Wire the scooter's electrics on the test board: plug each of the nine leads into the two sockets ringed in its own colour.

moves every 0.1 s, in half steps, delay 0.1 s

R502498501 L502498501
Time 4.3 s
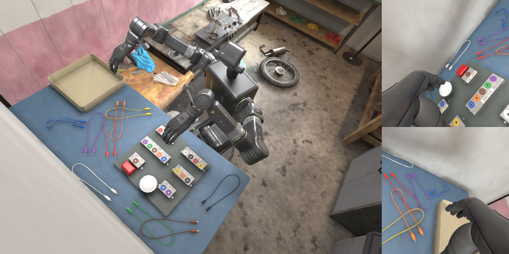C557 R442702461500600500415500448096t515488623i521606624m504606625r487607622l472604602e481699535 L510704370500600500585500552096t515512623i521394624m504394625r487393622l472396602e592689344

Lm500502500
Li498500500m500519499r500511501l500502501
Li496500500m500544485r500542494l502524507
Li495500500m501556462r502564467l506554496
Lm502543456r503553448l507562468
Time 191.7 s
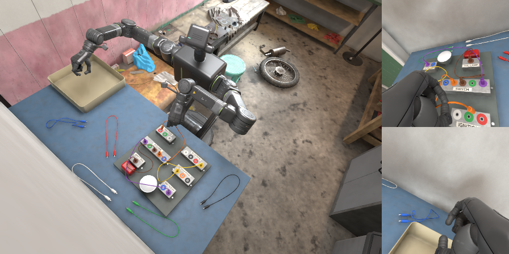C557 R381729466493590458441462428011t518529606i517565608m506543574r490540566l478539560e429721571 L503730397480598504516500599000t517460606i520452607m507455563r490457556l478458551e585689379

hold
hold
L494500508498502501500
L484500519498504501500
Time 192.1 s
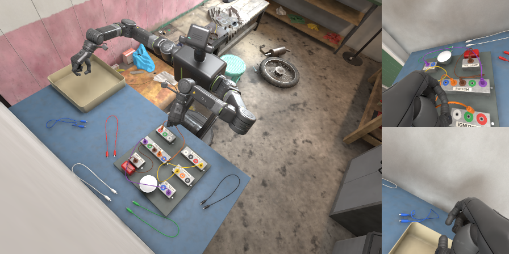C557 R381729466493590458441462428011t518529606i517565608m506543574r490540566l478539560e429721571 L503730397479598504516500599000t517460606i520452607m507455563r490457556l478458551e584689379

L473502530500510500500
L462502542500516500500
L449504556500524500500e445488511
L441506564501528502500e434488518
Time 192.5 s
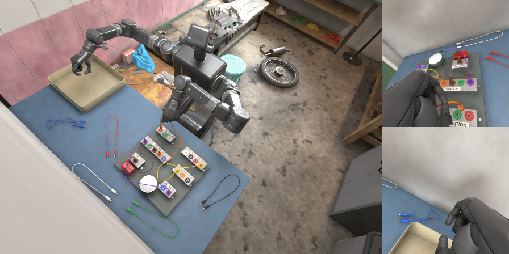C557 R381729466493590458441462428011t518529606i517565608m506543574r490540566l478539560e429721571 L495731405480598505525500597000t517460606i520452607m507455563r490457556l478458551e577688380

L434508570501530502500e429492520
L429512572501530502500
L426518568500532500500
L425526565500532500500
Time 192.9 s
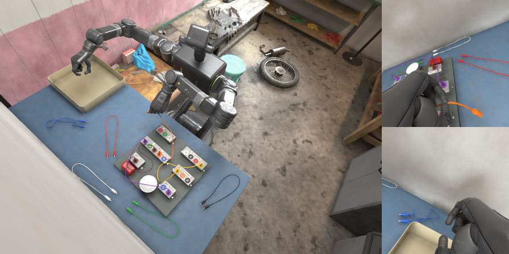C557 R381729466493590458441462428011t518529606i517565608m506543574r490540566l478539560e429721571 L480733419482598509545500589000t517460606i520452607m507455563r490457556l478458551e562686384

L425532560501532502500
L428536555501530502500e436524522
L445536540501526502500e453520517
L465532522501520502500
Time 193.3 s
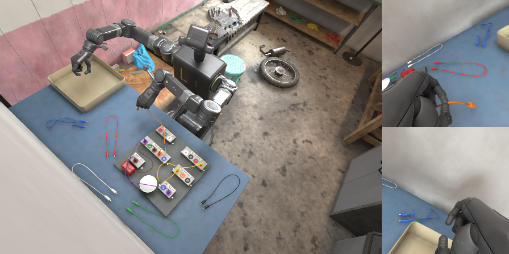C557 R381729466493590458441462428011t518529606i517565608m506543574r490540566l478539560e429721570 L464741432485598513564500577000t517460606i520452607m507455563r490457556l478458551e547690388

L475528515501518502500
L480534512501518502500
L489538499501516502500
L502542485501514502500
